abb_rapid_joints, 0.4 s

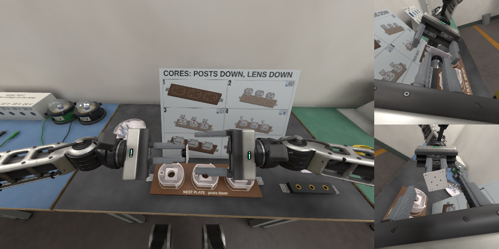R joints 56 69 -85 136 -13 19 -152, 283 -31 950, 5 100 -8, 71 2 70, 77. L joints 50 66 -79 136 -24 17 -127, 283 18 949, 6 -99 -8, -87 -1 -50, 19. Torso joints 341. Base. Head 0 46. Camera 121 0 1216, 70 0 -72, 0 -100 0
T_ROB_R: MoveAbsJ [55.8,69.4,-85.2,135.8,-13.1,19.3,-152.1], vmax, fine, tool0;
T_ROB_R: g_MoveTo 76.9;
T_ROB_L: MoveAbsJ [50.3,66.3,-79.5,136.1,-24.2,16.8,-127.1], vmax, fine, tool0;
T_ROB_L: g_MoveTo 19.5;
Set_torso [341.4];
Set_base [0.0,0.0,0.0];
Set_head [0.1,45.8];

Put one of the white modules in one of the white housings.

T_ROB_R: MoveAbsJ [56.4,66.1,-86.3,135.7,-14.7,16.1,-151.0], vmax, fine, tool0;
T_ROB_R: g_MoveTo 49.7;
T_ROB_L: MoveAbsJ [50.5,66.3,-79.6,136.1,-24.3,16.7,-127.0], vmax, fine, tool0;
T_ROB_L: g_MoveTo 0.3;
